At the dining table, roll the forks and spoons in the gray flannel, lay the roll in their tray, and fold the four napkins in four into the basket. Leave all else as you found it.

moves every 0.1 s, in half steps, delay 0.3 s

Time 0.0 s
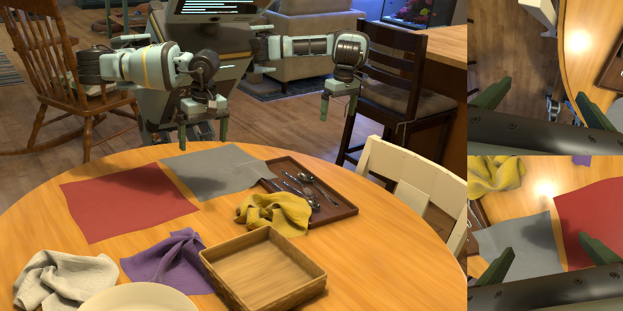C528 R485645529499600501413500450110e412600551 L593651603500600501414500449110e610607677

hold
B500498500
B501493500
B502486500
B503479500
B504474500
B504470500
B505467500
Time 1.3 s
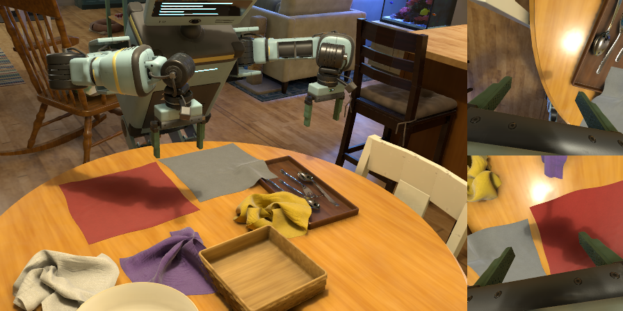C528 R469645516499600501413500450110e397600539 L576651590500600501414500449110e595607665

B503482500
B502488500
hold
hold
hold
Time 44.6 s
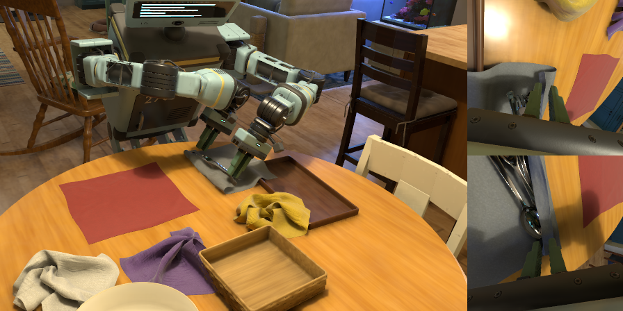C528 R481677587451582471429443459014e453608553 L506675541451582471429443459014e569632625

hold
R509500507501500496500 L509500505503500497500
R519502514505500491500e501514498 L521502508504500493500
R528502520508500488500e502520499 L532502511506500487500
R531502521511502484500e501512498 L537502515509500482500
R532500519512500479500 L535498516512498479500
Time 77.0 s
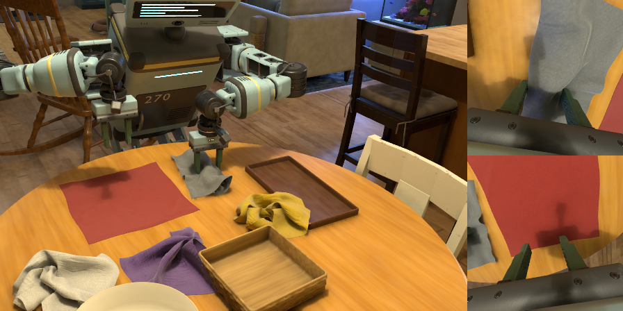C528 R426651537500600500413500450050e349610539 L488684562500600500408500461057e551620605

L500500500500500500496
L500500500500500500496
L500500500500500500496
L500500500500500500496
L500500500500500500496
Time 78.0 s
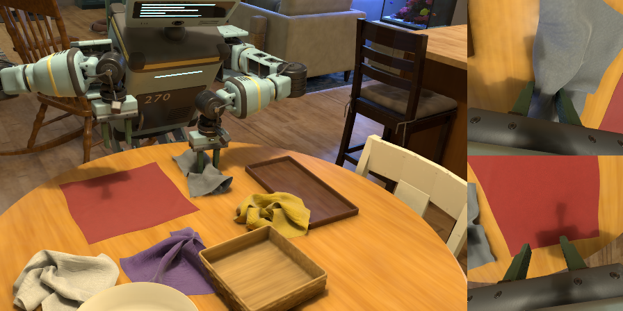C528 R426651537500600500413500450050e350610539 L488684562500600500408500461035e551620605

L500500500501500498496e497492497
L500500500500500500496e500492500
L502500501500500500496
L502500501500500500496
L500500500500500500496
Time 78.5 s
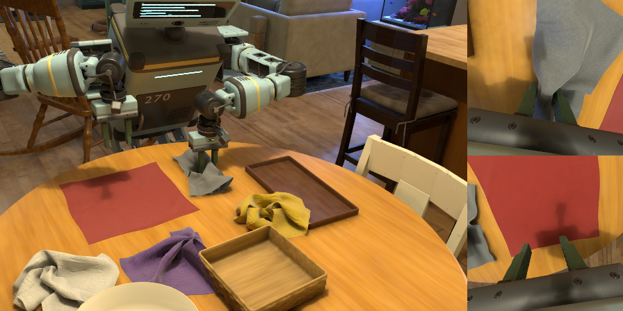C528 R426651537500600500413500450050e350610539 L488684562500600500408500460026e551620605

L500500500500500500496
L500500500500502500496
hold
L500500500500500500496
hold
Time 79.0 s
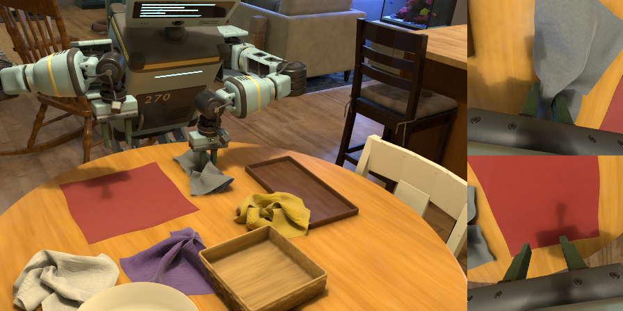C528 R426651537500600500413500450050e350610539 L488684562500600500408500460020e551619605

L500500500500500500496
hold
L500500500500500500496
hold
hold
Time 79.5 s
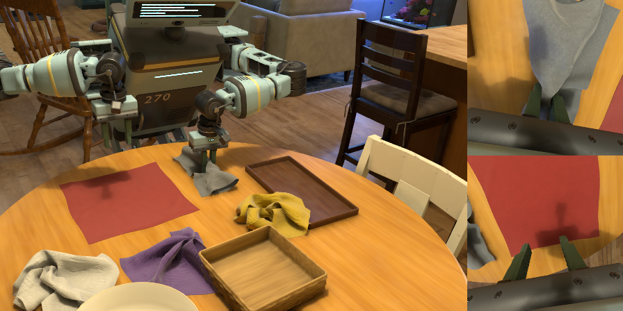C528 R426651537500600500413500450050e350610539 L488684562500600500408500461014e551619605

hold
L501500498500500500497
hold
hold
hold
hold
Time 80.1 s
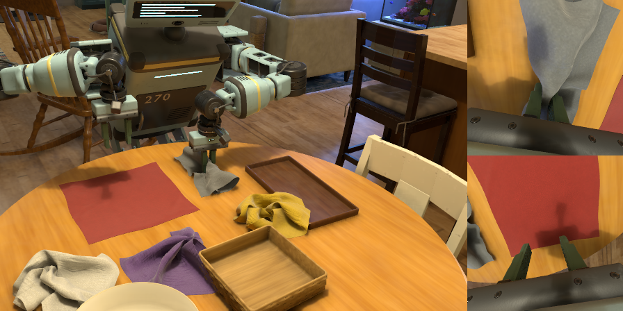C528 R426651537500600500413500450050e349610539 L488684562500600500408500461012e551619605

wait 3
L500482500500500500496
L500464500
L499446502
L501436502
L513434499500498500504
L527442499
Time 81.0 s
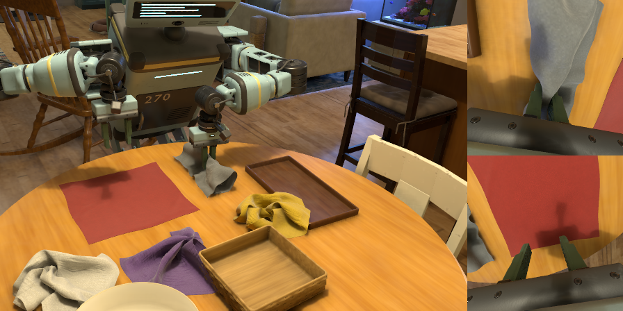C528 R426651537500600500413500450050e349610539 L488679562500600500408500461011e551618605

L544454500500498500500e526474524
L554462499500498500500e531474530
L561470498500496500500
L563476499
L567484498501498498500
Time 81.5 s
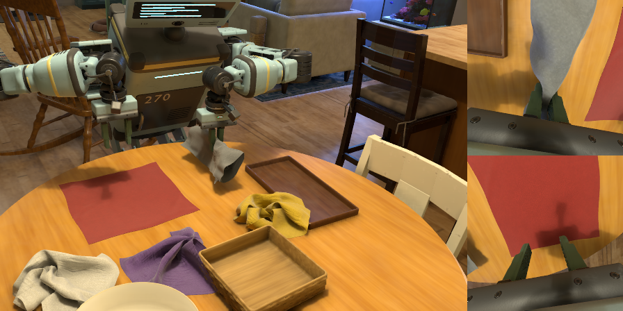C528 R426651537500600500413500450050e349610539 L495664562500600500409500459011e555610609

L569490499501498496500
L569494499502496494500
L568496500504498495500
L568496500504498495500
L570498503502498494500e523492529
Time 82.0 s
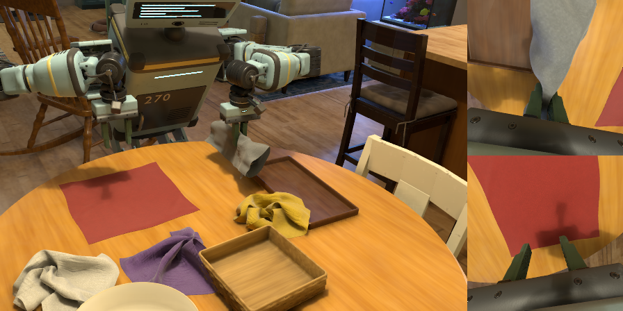C528 R426651537500600500413500450050e349610539 L511660561501600500410501457011e563608617

L568498502502498494500
L568496500502498494500
L569496499502498494500
L567498498502498494500
L568498496504498495500
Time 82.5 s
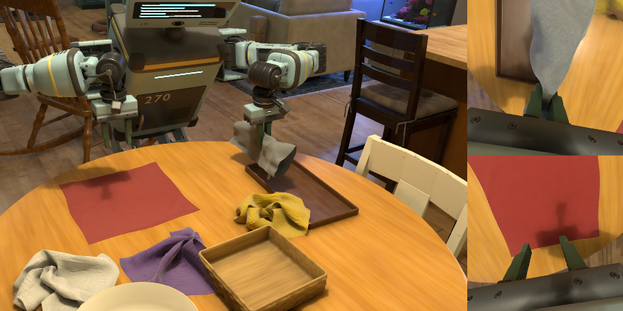C528 R426651537500600500413500450050e350610539 L531659562506600503411507455011e569607624

L568498494504498495500
L569498492502498494500
L567498490502498492500e503494505
L567500483504498493500e497494497
L564502479505498491500e493496490
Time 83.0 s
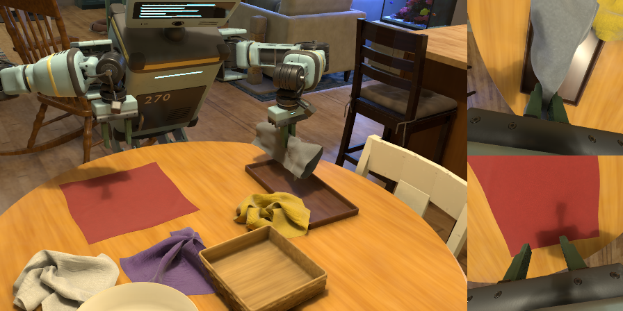C528 R426651537500600500413500450050e350610539 L550659561511599506412512454011e572608629

L562510478505498491500e490502485
L559510475503498490500e487502480
L554510478503498490500
L543508479502500492500
L534506483502500494500
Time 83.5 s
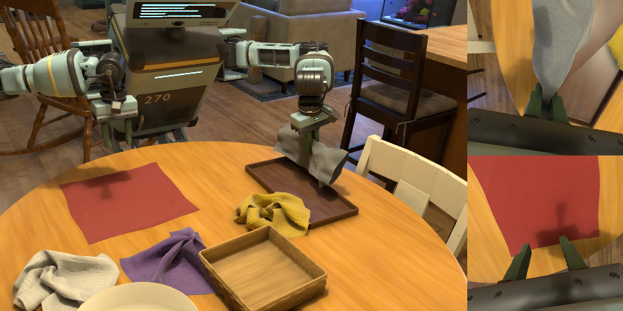C528 R426651537500600500413500450050e350610539 L567660557517598510414520453011e571607627

L522504488501500496500
L512502493
hold
hold
hold
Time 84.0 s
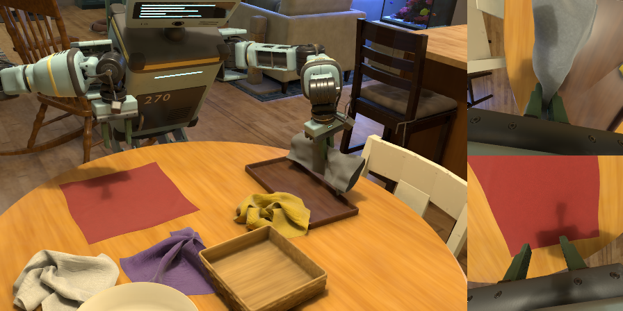C528 R426651537500600500413500450050e350610539 L577662552522597512415526453011e568609623

hold
hold
hold
hold
hold
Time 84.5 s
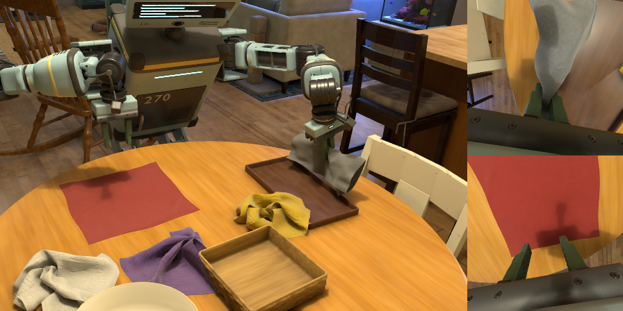C528 R426651537500600500413500450050e350610539 L577662552523597512415526453011e568609622

hold
hold
hold
hold
hold
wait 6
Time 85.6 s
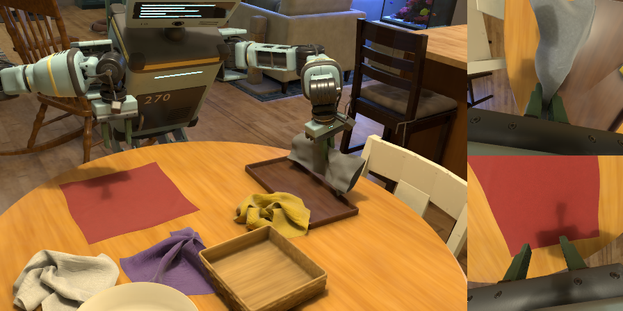C528 R426651537500600500413500450050e350610539 L577662552523597512415526453011e568609622

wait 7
L482494505496498505500
L462488510495498511500
L446482514492500514500
L436480515491500518500
L430482514488498520500e516498523
L428488513490498520500e513498520
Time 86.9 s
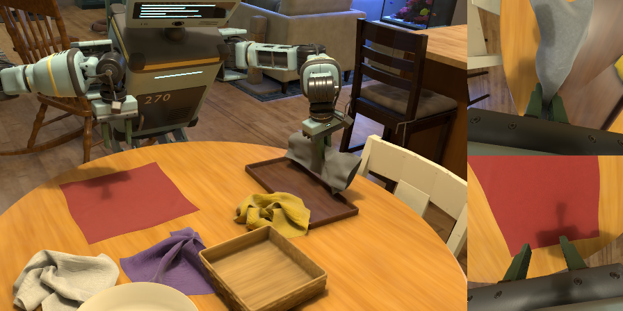C528 R426651537500600500413500450050e350610539 L573661553519598511415522452011e569609624

L428492511491498518500e510500515
L429496509492500514500e506506508
L427498509495500511500e501504498
L429498507496500507500e496502493
L428500505496500505500e493502488
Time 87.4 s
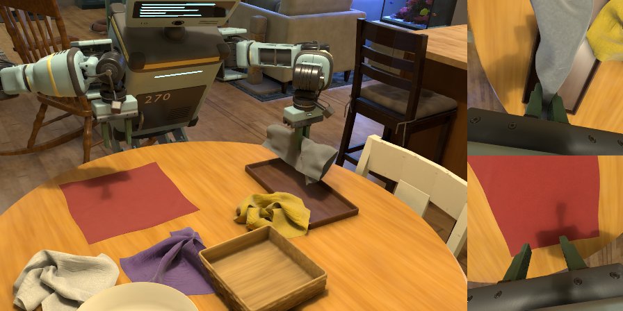C528 R426651537500600500413500450050e349610539 L555658556503600501414503450011e573608630

L429498501496500505500e488498482
L431502501498500506500e488500482
L432498500496500505500e486496482
L431502501496500505500
L429500501496500505500
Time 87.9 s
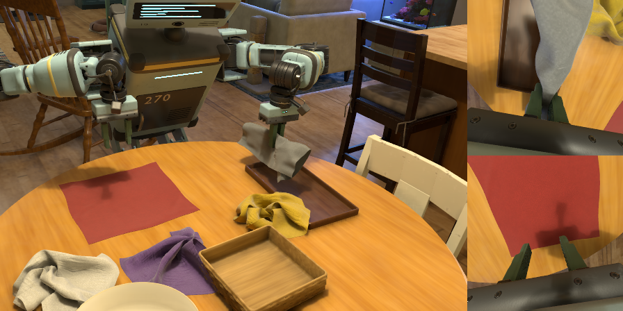C528 R426651537500600500413500450050e350610539 L536658557496600497414495450011e572609628

L429504501498500506500
R500500500 L427502500498500506500
L429502501496500505500
L431502501496500505500e478494475
L431504501
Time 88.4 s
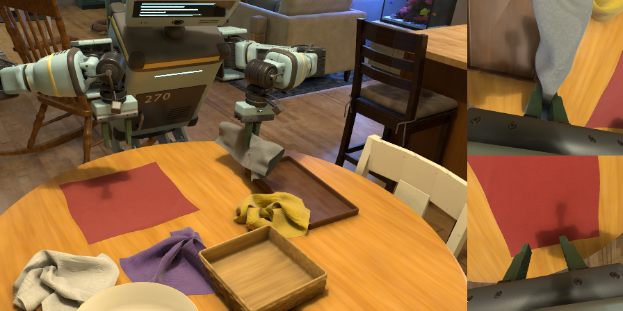C528 R426651537500600500413500450050e349609539 L517658557491599495414490450011e567610622

L429508501499500504500
L429510501
L432516504
L435522503497500503500
L443530503
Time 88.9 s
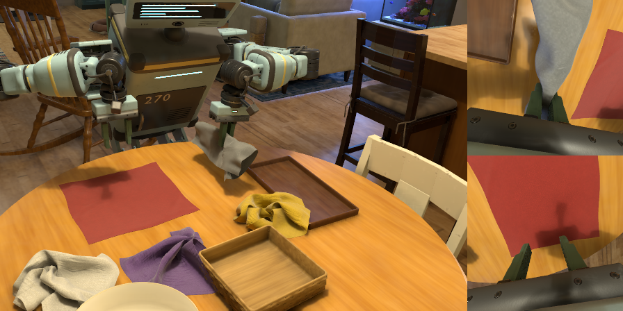C528 R426651537500600500413500450050e350610539 L498659557487599493415485450011e561609614

L471542506500500500500
L501554511501500496500
L525558515504500493500e505516504
L534556518508500488500
L536546518508500486500
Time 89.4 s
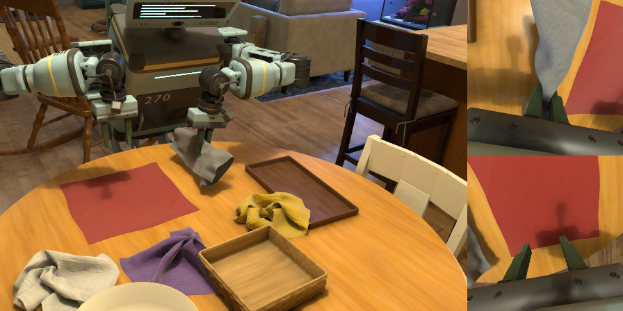C528 R426651537500600500413500450050e350610539 L483667558486599492415484450011e554613607

L534538520508500486500
L529524516505500489500
L523516513505500491500
L512508508
hold
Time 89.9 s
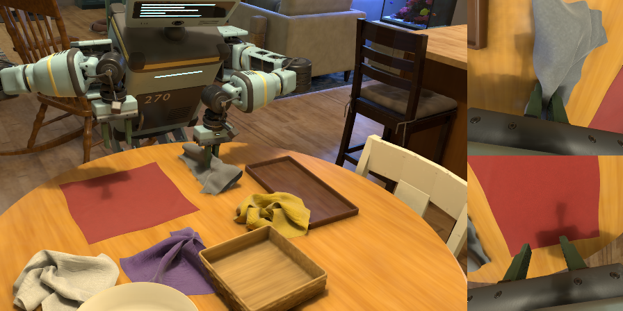C528 R426651537500600500413500450050e350610539 L491680563496600498414496450011e555617609

hold
hold
hold
hold
hold
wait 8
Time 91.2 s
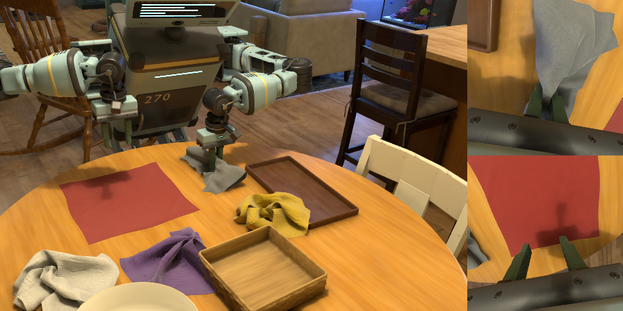C528 R426651537500600500413500450050e350610539 L494682565500600499414500450011e556618609

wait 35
L502490501502500501529
L502474501
L502458499500500500500
L502450499
L507446498
L514448496e504470507
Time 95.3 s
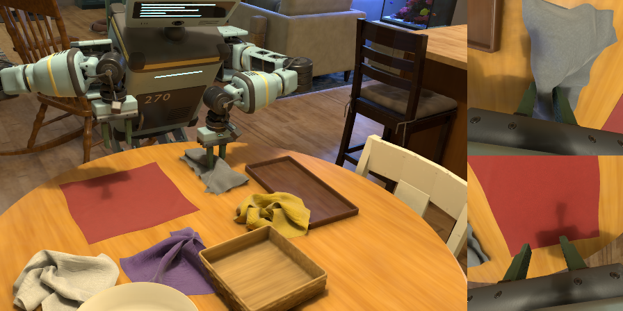C528 R426651537500600500413500450050e350610539 L494681565500600500414500450028e556616609

L523454492e511472513
L532460488e511478513
L539468486e511484513
L542474483
L545480479
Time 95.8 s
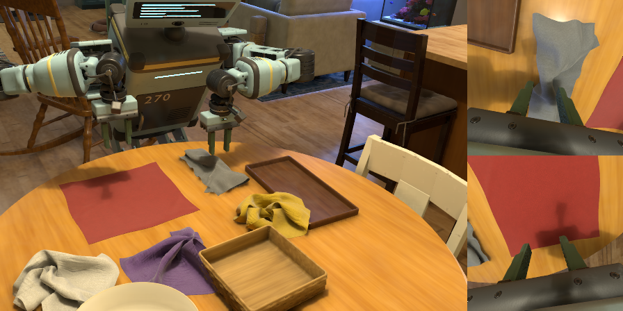C528 R426651537500600500413500450050e350610539 L497667564500600500414500450040e558609611

L547486480
L547488480
L547492480
L540496482
L533498484
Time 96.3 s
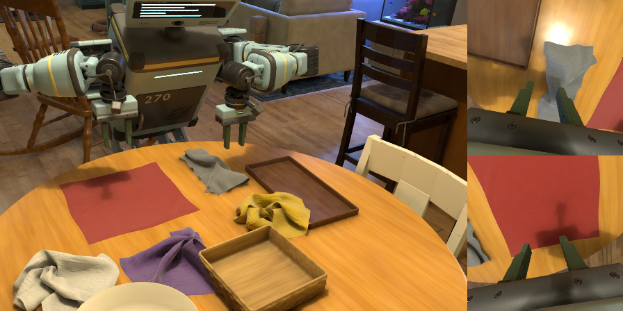C528 R426651537500600500413500450050e350610539 L509660559500600500414500450040e561607615

L527498487
L521498491
L511500497
hold
hold
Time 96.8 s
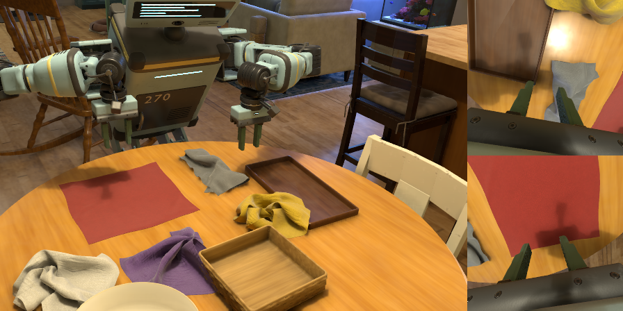C528 R426651537500600500413500450050e350610539 L519659555500600500414500450040e563607618

hold
hold
R503508519500500500495 L481504493500500500493
R507516541 L461510485e477496477
R510524559500500500495 L443514480500500500493
R516528569 L435516480500500500495
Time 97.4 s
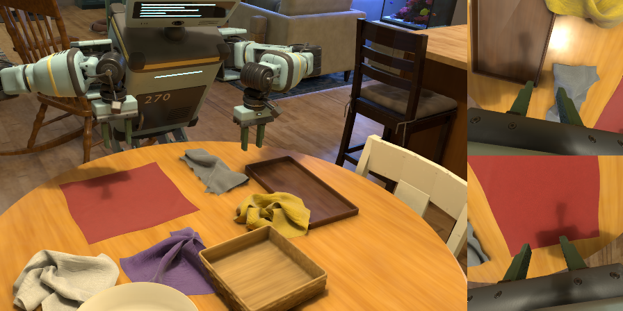C528 R426651538500600500413500450048e350610539 L520659554500600500414500449040e564607618

R524530571500500500495 L433518479
R532530571 L437520480
R544528564502500501495e569494467 L442518486
R555526557e586488468 L449518490
R562522553500500500496 L456514494
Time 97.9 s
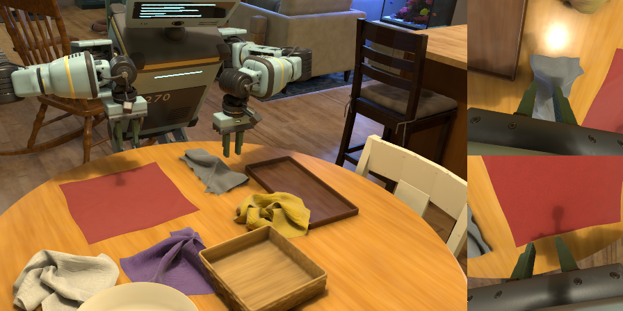C528 R430657553500600499413500450035e354610536 L506662549500600500414500450028e555608609

R565518549 L463514498
R568514546 L467508499
R569516544 L468512502
R567518542 L473514501
R561522540e589506500 L479518500
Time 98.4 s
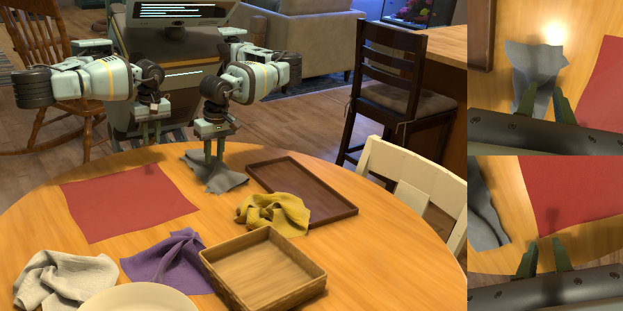C528 R446664569500600499413499450026e378608528 L492667547500600500414500450028e546610602

R552530531e572508503 L487524501e495508496
R537532523 L494530500e495506496
R523530513 L498530499
R512526508 L500530500
R505516504 L500518500
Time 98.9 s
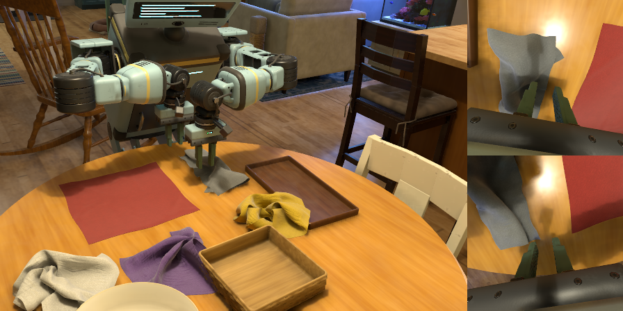C528 R462671580500600499413499450026e404610527 L486672547500600500414500450028e542613600

hold
hold
hold
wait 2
R499500498
hold
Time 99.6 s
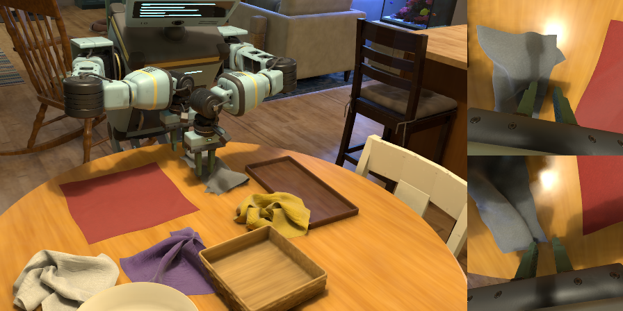C528 R464675581500600499413500450026e409612528 L486677547500600500414500450028e542615600

hold
hold
R502508501 L500508500
R502518501 L500516500
R502528499502500501500 L500524500
R502532499 L498526499
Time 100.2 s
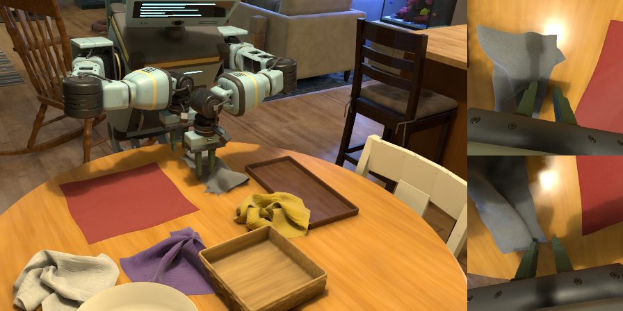C528 R464675581500600499413500450026e408612528 L486677547500600500414500450028e542615600

R502530499 L498526499
R502524501 L500522500
R500518500 L501516498
R500514500 L501512498
L500508500
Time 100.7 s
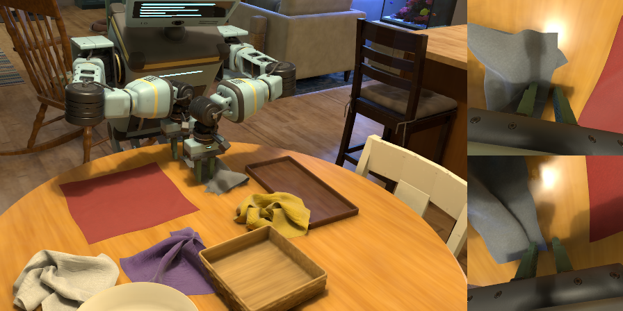C528 R465683581500600500413500450026e409617528 L486683547500600500414500450028e542618599

hold
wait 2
R500506500500500500496 L500506500500500500496
hold
R500506500500500500496 L498506499499500502496
R499506498499500502496
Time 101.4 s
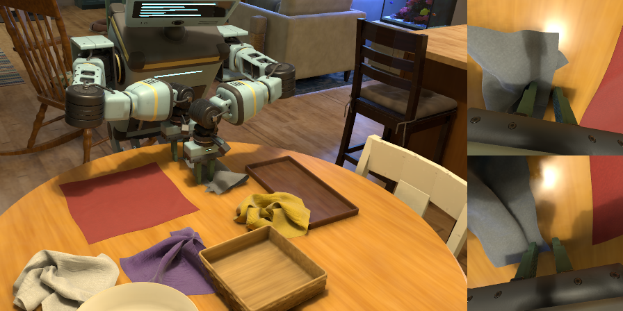C528 R465684581500600500413500450025e409619527 L486684547501600500414500450028e542620599

R499506498499500502496 L500506500499500502496
R499506498499500502496
R498506499500500500496 L498506499502500501496
R496506499499500502496
R496506499499500502497 L498506499499500502497
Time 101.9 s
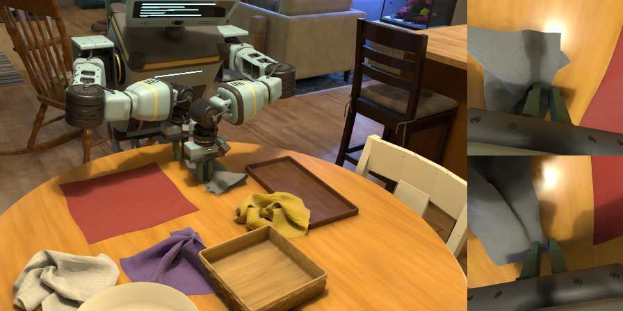C528 R465684581500600501413501450015e409619527 L486684547501600500414500450017e542620599

hold
R499506498500500500497 L500506500499500502497
hold
R498506499499500502497 L500506500500500500497
hold
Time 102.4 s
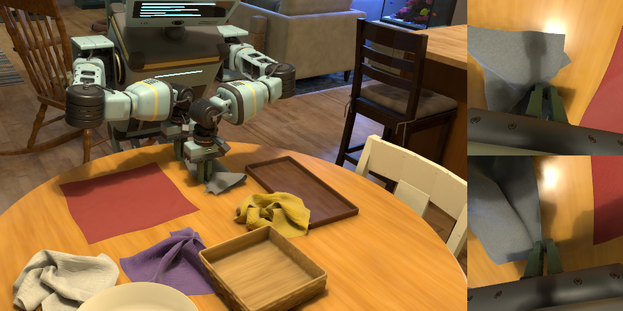C528 R465684581500600500413501450008e409619528 L486684547500600500414500450010e542620599

hold
R498508499500500500506
hold
L499506498502500501506
hold
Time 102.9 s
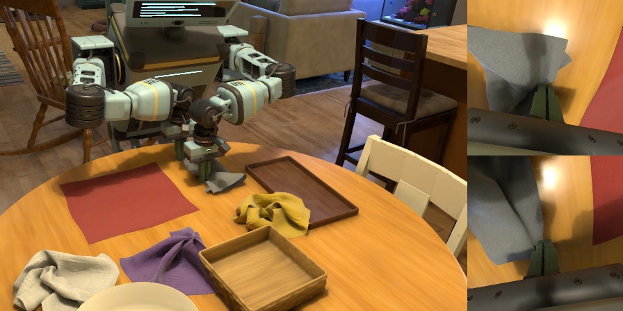C528 R465684581500600500413500450002e409619527 L486684547501600500414500450002e542620599

L500506500
hold
hold
hold
R500490500499500502504 L502488501499500502504
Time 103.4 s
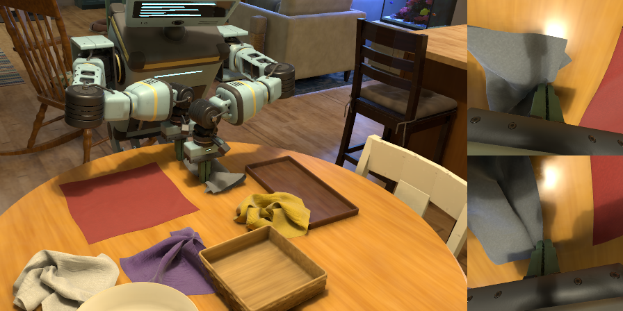C528 R465684581501600500413501450002e409619527 L486684547501600500414501450002e541620599

R503470503 L504468501
R510450507 L509448505
R514440510e515458506 L514438508e512460508
R519438514e521454508 L520436512
R527440516 L527438514
R536446520 L534446518
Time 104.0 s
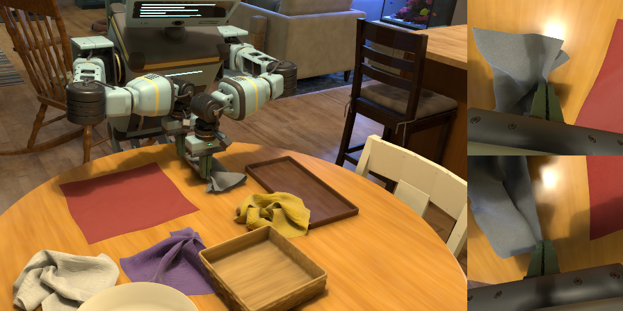C528 R466678581500600500413500450002e410616528 L487678547500600500414500450002e543617600

R541452524 L542452520
R546458528 L545458525
R550464531 L549464526
R555474534 L554474530
R557484533 L558484531e543490541
